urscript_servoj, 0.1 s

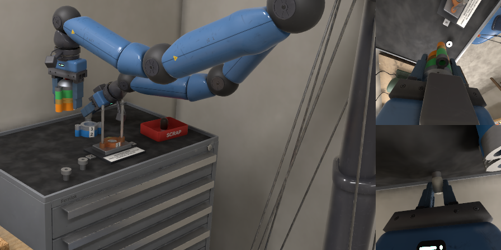R joints 11 28 59 -12 -37 16, 748 -371 39, 72 -26 -64, 35 94 0, 25. L joints -21 54 53 0 -107 -84, 667 -16 193, 0 -1 -100, -96 27 0, 55. Torso joints 839. Base. Camera 46 1407 705, 18 -92 -35, -97 -22 6
servoj([0.1890, 0.4816, 1.0297, -0.2053, -0.6544, 0.2751]) # right
rq_move(188) # right
servoj([-0.3745, 0.9433, 0.9200, 0.0051, -1.8607, -1.4641]) # left
rq_move(106) # left
set_torso([0.839])
set_base([0.000, 0.000, 0.0000])

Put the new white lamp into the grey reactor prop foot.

servoj([0.1890, 0.4808, 1.0316, -0.2048, -0.6555, 0.2745]) # right
rq_move(254) # right
servoj([-0.3746, 0.9436, 0.9210, 0.0051, -1.8620, -1.4640]) # left
rq_move(133) # left
set_base([0.000, 0.000, -0.0002])
